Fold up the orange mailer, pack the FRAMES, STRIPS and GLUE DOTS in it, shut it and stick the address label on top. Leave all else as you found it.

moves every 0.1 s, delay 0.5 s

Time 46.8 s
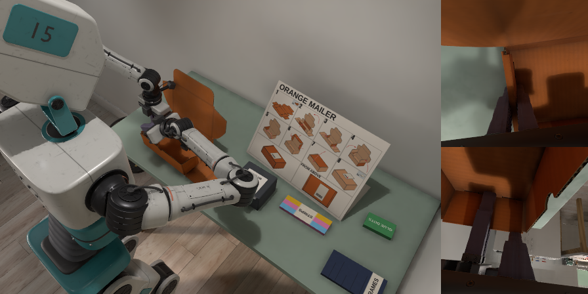C549 R429744487438555555434500425000e515702389 L439764497498600500574502433010e373667513

R500510500
R500513500
R500516500
R501517500
R501519500
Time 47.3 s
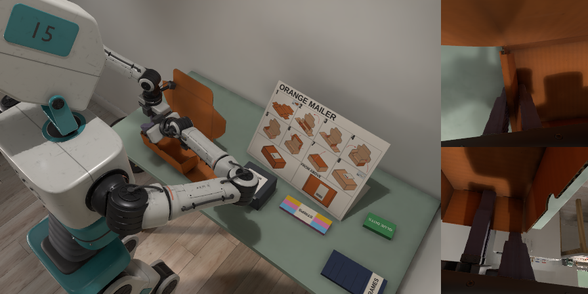C549 R429744487438556555434500425000e515701389 L439764496498600500574502433016e374667513

hold
hold
hold
R500512499 L500500500500500501492
R500506499 L500500501500500501492
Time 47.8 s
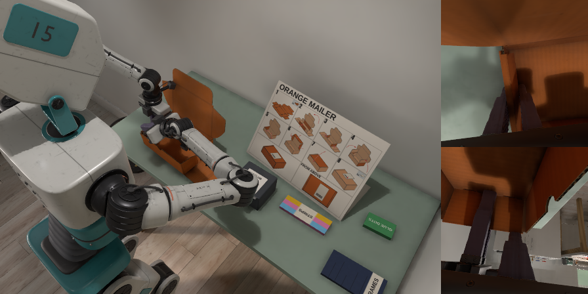C549 R429744487437554556434501425000e515702389 L439764496498600500574502433017e374667513

R500503500 L499500502501500501492
R499502500 L499499502
L499499501
L500499500500499500495
L500499500501499501495
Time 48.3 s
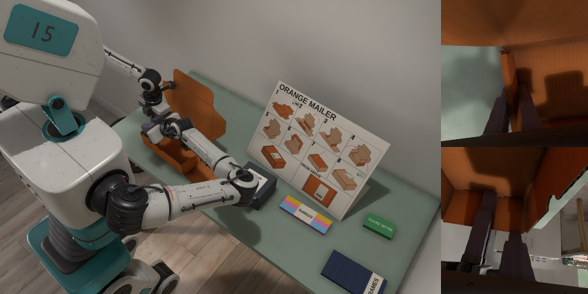C549 R429744487438556555434500425000e515702389 L439764496497600500574502433016e374667513

hold
R500504501
R500506501
R499509501 L500501500
R499512500 L500501500
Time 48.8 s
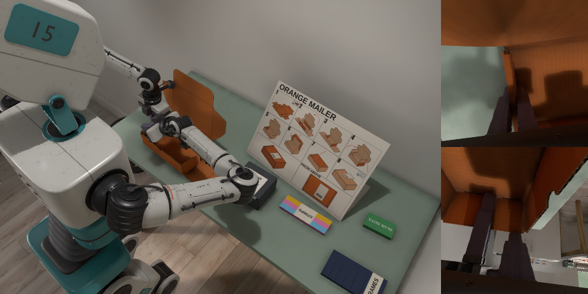C549 R429744487438557554434500425000e515701390 L439763497498600500574502433009e373667513

R500515500 L500502500
R500518500
hold
hold
hold
R510502492494500495540
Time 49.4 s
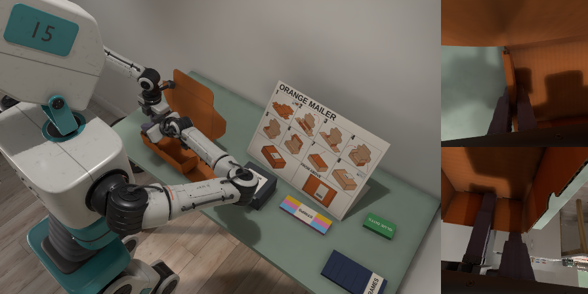C549 R429744487438555555434501425000e515702389 L439763497498600500574501433009e373667513

R523487483490500490540
R539476477487500485540e516454495
R552485469482500480540e514447495
R560493468480500478540 L499502501501500501500e504497499
R563499468479499477532
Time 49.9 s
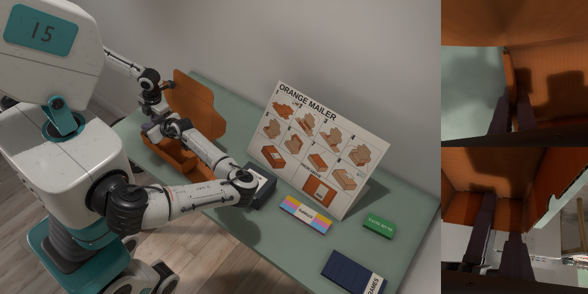C549 R431745485439558553434500425000e516701388 L439763497498600500574501433009e373667513

R565503470479499477500
R563507472480500477500
R551514478484500482500
R536520485488500487500
R520515492493500492500
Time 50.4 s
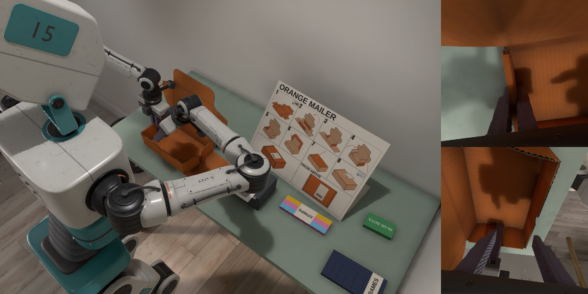C549 R458738470465588531434500425080e522677386 L439763497498600499575501433009e373666513

hold
hold
hold
hold
hold
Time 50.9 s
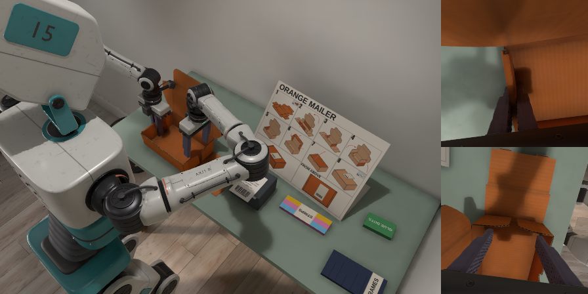C549 R481745460491599507434499425080e521671388 L439763497498600499574501433009e373666513

hold
R499500499
hold
R500500500
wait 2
R501507500 L498502501501500502510
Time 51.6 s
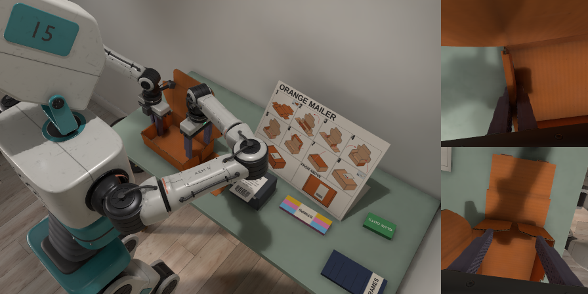C549 R481745459492599506434500425080e521671389 L439763497498600499574501433009e373666513

R502513499 L498501501502500502507
R502514499 L498500501
R501512499500500500488 L499498501
R501514499 L500494501
R501514499 L500491501
R501512499 L500491501
R501512500 L500493502
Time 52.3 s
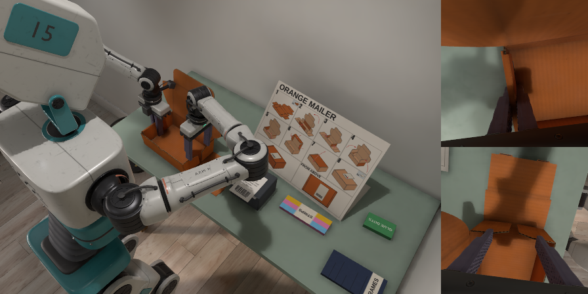C549 R481747459492599507434500425079e521672388 L439763497498600500574502433018e374666513

L501496502
L501499501
hold
L500501501500500500484
hold
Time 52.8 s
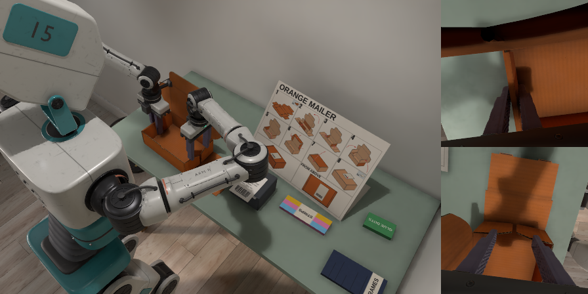C549 R481748459493599508434501425066e521673388 L439760497497600501574503433016e373664512

L500500501
hold
L500501502500500501500
hold
hold
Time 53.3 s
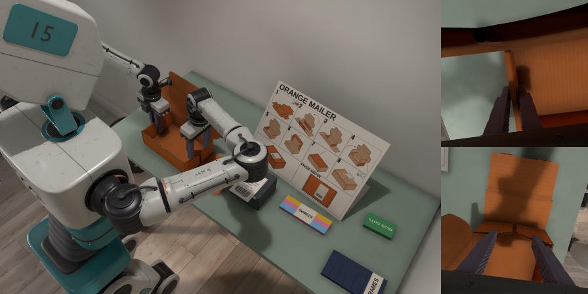C549 R481748459493599508434501425066e521673388 L439759497497600501574503433016e373664512

L500500502
hold
hold
L500500502
hold
L500499502
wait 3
L499505502500500501500
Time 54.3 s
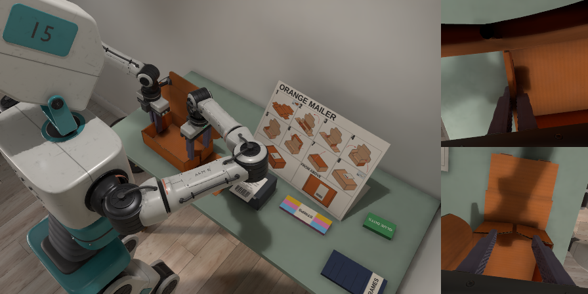C549 R481748459493599508434501425066e521673388 L439758497498600501574502433008e373664512

L499509502
L499512502501500502500
L498512502
L498514502
L498515503502500503508
hold
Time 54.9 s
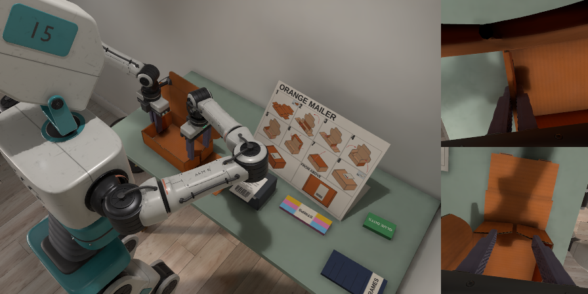C549 R481748460492599508434501425066e521673388 L439759497499600500574501433008e372665513

hold
L497515503501500503500
L498510502501500503506
hold
L498508502
L498509502
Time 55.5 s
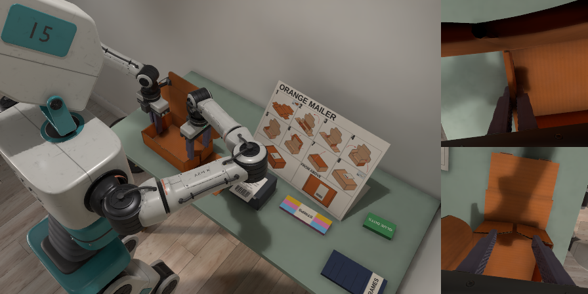C549 R481748460492599508434501425066e521673388 L439761497498600501574502433010e372666513

L497511502
hold
hold
hold
L498505501501500502490
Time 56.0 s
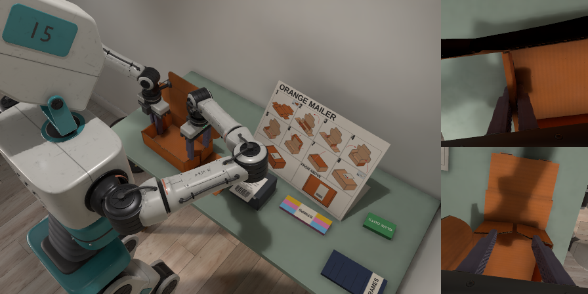C549 R481748460492599508434501425066e521673388 L439762497498600500574502433010e373666513

L498502501
L499501501
L499500500
Le507494498
R499509499500500501460
R489493502503500506460
R473476507508500511460 L499502500
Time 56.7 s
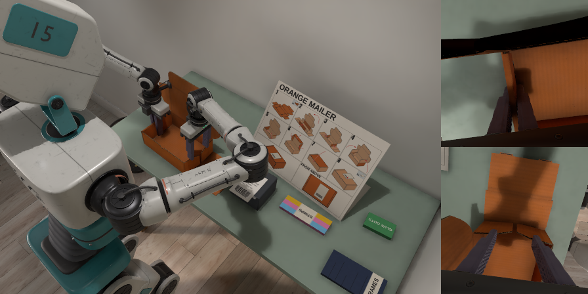C549 R481748460492599508434501425066e521673388 L439763497498600500574502433009e373667513

R455474517515500516460e504503490 L499502501
R443484525519500521460e503516492 Le506499499
R438494529519500523460e501527496 L499503500
R438498531519500523500 L499504500
R439501532519500522500
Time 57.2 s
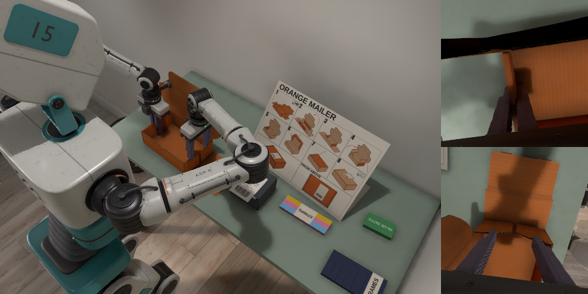C549 R478745460487598511434499425067e522673386 L439763497498600500574501433008e373665513

R444503532518500520500 L499504500
R454508530514500515500
R466513526509501510500 L499505500
R481515515505501506500 L499507500
R495515505 L499509500
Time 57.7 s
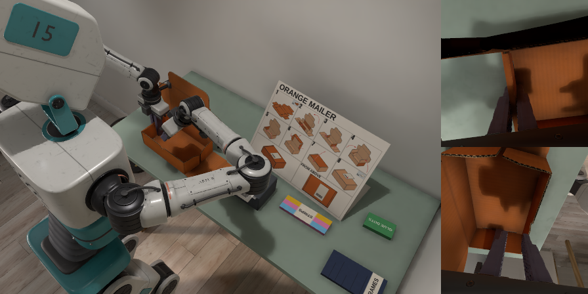C549 R446739475452578541434499425013e521687386 L439763497499600500574501433009e373665513

R501514501501500500500 L499510500
R502517500
R504518498
R505518497
hold
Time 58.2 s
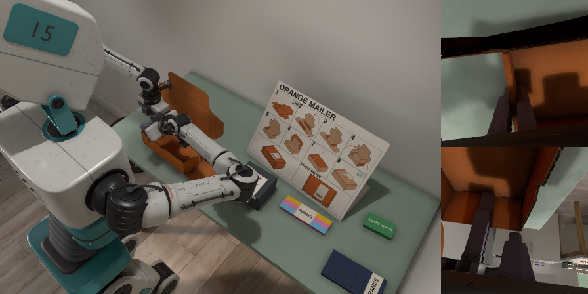C549 R428744487438557554434499425000e515701391 L439763497498600500574501433009e373666513

hold
R505508497
R506500497
R506498497
R506499498
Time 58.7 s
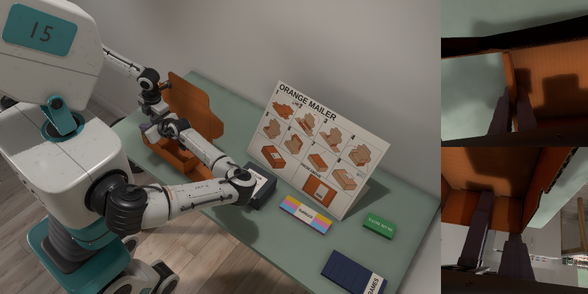C549 R427744488437554556434501425000e514703390 L439763497498600500574501433009e373666513

R503504499
R501509500
R501513500e499501501
R503517499
R504519498
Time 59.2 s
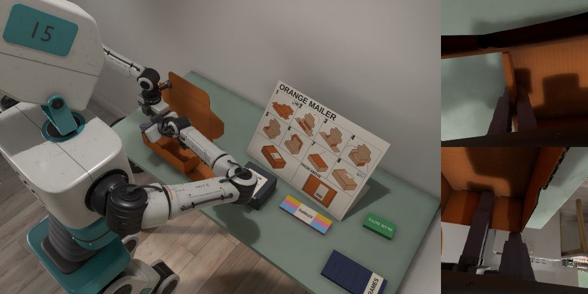C549 R428743487438557555434500425000e515701390 L439763497499600500575501433009e373666513

R505520496
R506521496
hold
hold
R505510496
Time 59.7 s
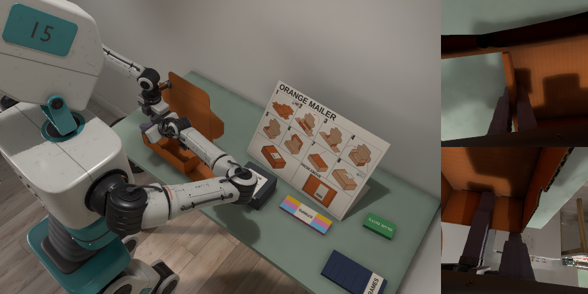C549 R427744487437554556434501425000e515702390 L439763497499600500575501433009e373666513

R505501496
R506498496
R506499497
R503502499
R501504501
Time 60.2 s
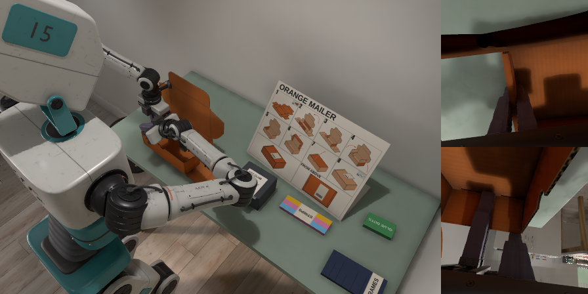C549 R427744487437553556434501425000e515702390 L439763497499600500575501433009e373666513

R501507501
R500509501
R500512501
R500516501
R500519501
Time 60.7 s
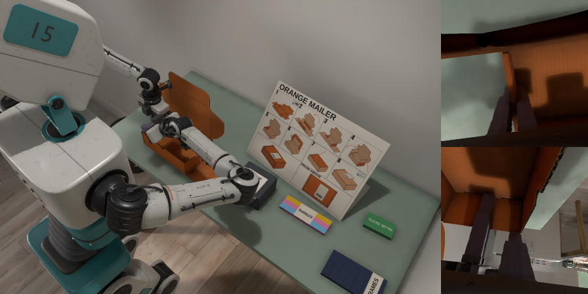C549 R429744486439557554434500425000e516700389 L439763497499600500575501434009e373666513

R500522501
hold
hold
hold
R508503496494500495500
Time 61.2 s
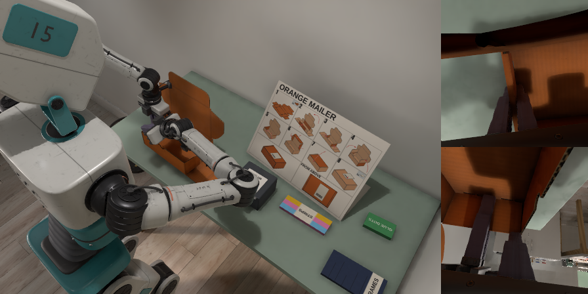C549 R429744486438555555434501425000e516702388 L439763497498600500575501434009e373666513

R519487489490500491500 L498509501
R533473481488500486500
R548482470483500481540e514448495
R558492468481500479540
R562499469480500478540
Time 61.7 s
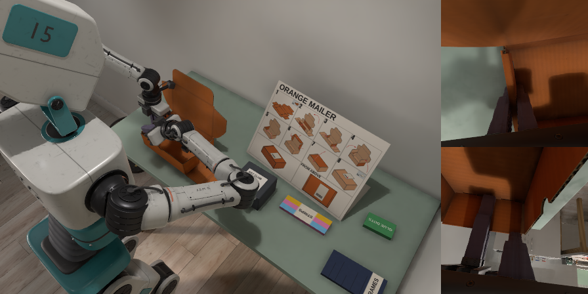C549 R430745485438556555434500425000e516701388 L439763497498600500575502434009e373666513

R564505470479500477540
R563509472479500478540
R553518477483499482539
R541526483487499486500
R523524491493500492500
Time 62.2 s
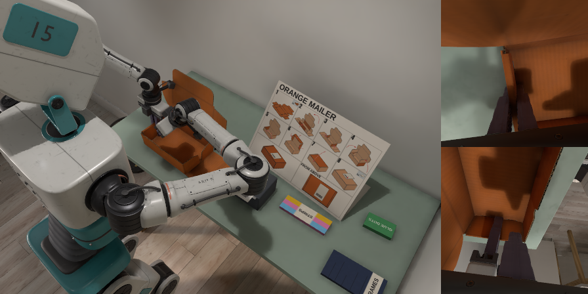C549 R453737471460585535434500425008e522678385 L439763497498600500575501433009e373666513

R508517498
R501511500
R501513500499500500489
R501514500
hold
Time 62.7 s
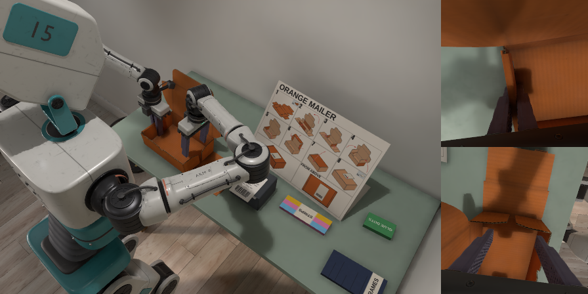C549 R481746459491599508434500425078e521672388 L439763497498600500575501433009e373666513

R501514500
hold
R502513500 L498510501
L498512501
L498513501
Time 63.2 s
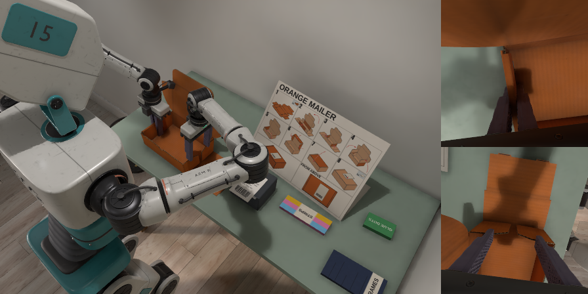C549 R481748459492599508434500425067e521673388 L439763497498600500575502433009e374666513

L498514501
L498516501
hold
L498516501
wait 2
L498510501500500502515
L499505500499500502517
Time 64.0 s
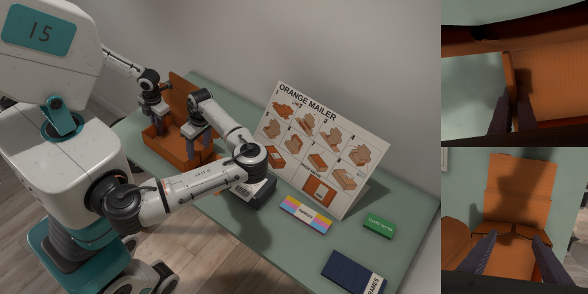C549 R481748459492599508434500425066e521673388 L439764497499600501575501433009e374666513

L499498500499500501500
L499490500
L502474501499500500500
L502463501
L502463501
L501468501500500501474
L500481502501500502500
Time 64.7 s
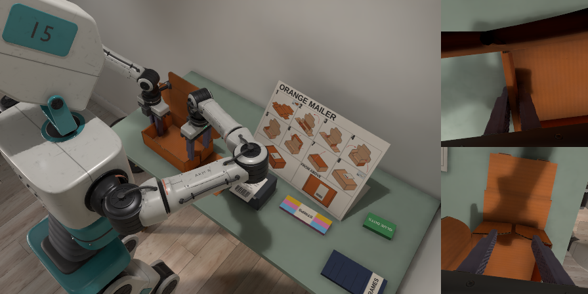C549 R481748459492599508434500425065e521673388 L439763497499600500575501434026e372665513

L500494502502500503500
L501502502502500503500e510494497
Re499501502 L500505502502500503500e508497498
L500510502e504502500
L500513501
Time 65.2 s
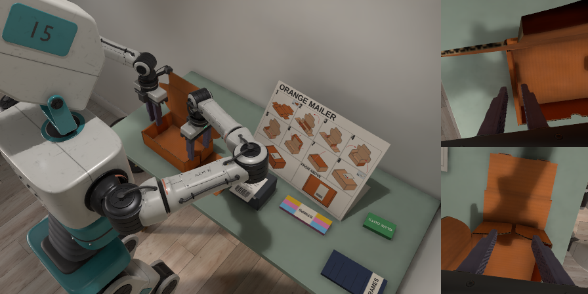C549 R481748459492599508434501425065e521673388 L439744497499600500575501434026e369658512

L501513501
L501514501
R501512500 L500515501
hold
hold
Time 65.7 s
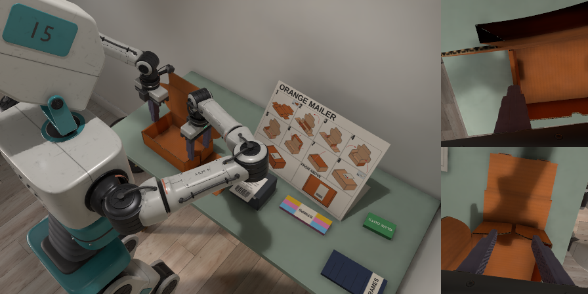C549 R481748459492599508434501425065e521672388 L438746497495600503575506434000e372657511

L501506502498500500526
L502497502497500499500
L503494501497500498500
L504494500497500497500
L502499500
L501507500
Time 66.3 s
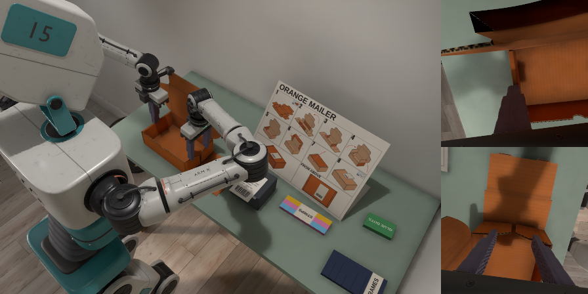C549 R481748459492599508434501425065e521672388 L439747497495600504575506434000e372658511

L501520500
L501532501
L500536501e507512501
L500533501500500500474
L500522501
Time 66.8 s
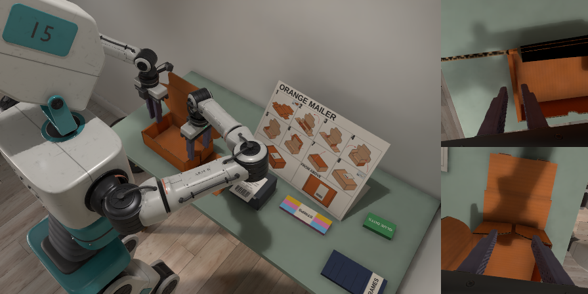C549 R481748459492599508434500425065e521672388 L439745497499600499575501434026e369659512

R502509499499498500495 L500511501
R508492495501489500500 L501504501
R515475490503479500460 L501502501
R519473486507470499460 L499500501
R520485483509464499460 L497500502
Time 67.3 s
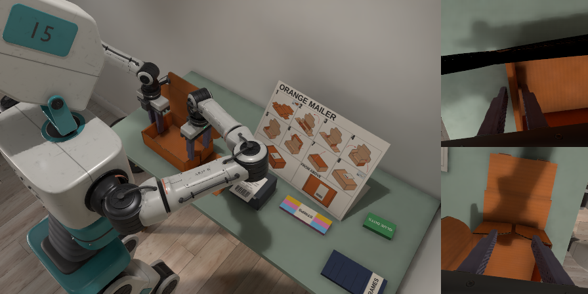C549 R481748459492599508434500425065e521672388 L439761497498600499575501434026e373665513

R518495485509462500469 L492500507
R514499488509462500500 L487501512
R510502491510462499500 L484501515
R508505492510462499500 L483500515
R510512491510463498500e502509480 L484500514
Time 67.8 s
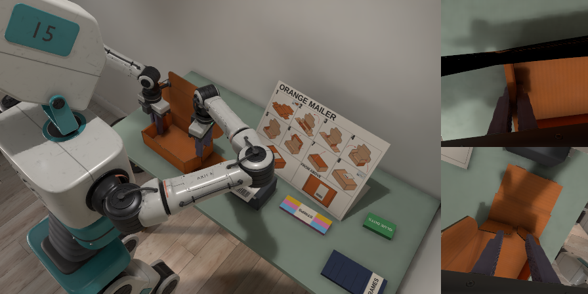C549 R488739454490599512465508407025e525670375 L439762498498600499575500434009e372666513

R512519489510464498500e501511480 L486501512
R514526487509468498500e500515479 L491501508
R515529487509475497500e499515481
R509520491505486498500e500506486 L499500501
R503507496501495499500e500503496
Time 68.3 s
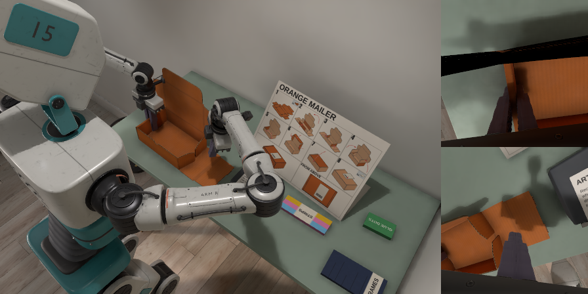C549 R495740448480596520535526410000e528675361 L431762504498600499575500434009e362666514

hold
R500500500500500500500
hold
hold
hold
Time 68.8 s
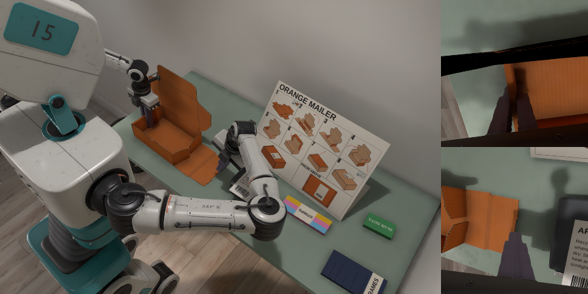C549 R501752442474594522570534438000e528681353 L428762507498600499575501434009e360666514

hold
L499500499
hold
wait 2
R499516500501500501500 L500499501497500495500
R497530500502501503500 L499499501493500492500
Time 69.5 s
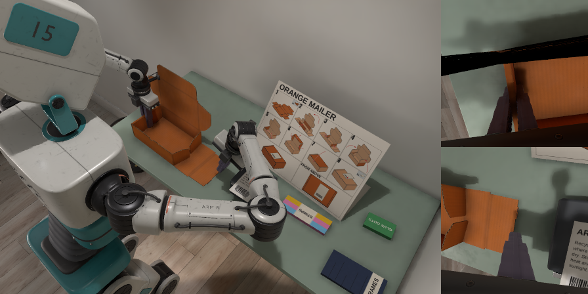C549 R501752442474594522571534438000e528681353 L428762507498600499575501434009e360666514

R496531500502501502500 L499499501495500494500
R497523502
R492513507 L501499499500500499500
R488502511 L500500500500500500500
R486494512 L500502500503500504500
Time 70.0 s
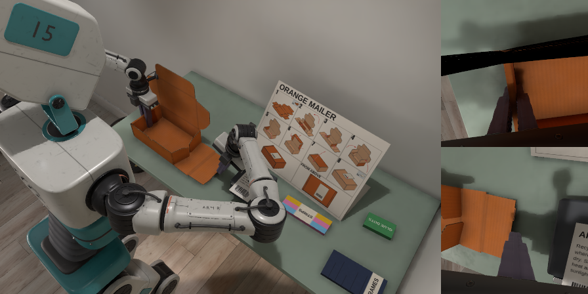C549 R500758443472593524569537438000e527684353 L427762507504600494575493434009e354667514

R489483510 L501502500506500508500
R490474509e501489509 L503499499505500505500
R488470510e501486511
R484469514
R482471516500500501528
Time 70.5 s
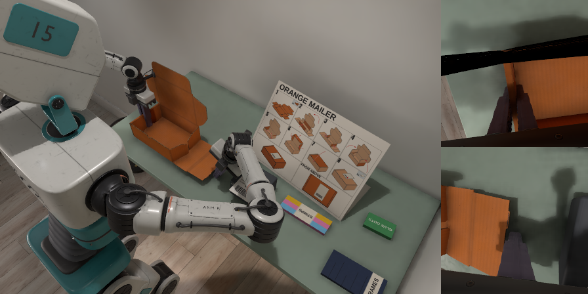C549 R496763446473593524569537438000e527686357 L427762507503600495575494434009e355667514

R482478515
R483484515
R478492519503500502500 L501500499
R474500523504500504500
R476507522505500505500
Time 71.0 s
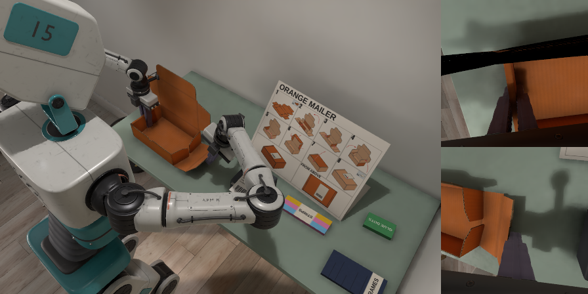C549 R489748452472593524569537438000e527680363 L427762507498600499575501434009e359666514

R480510519505500506500
R486508513504500505500
R490505509503500503500
R490503509
R488505510499500500493e496497516
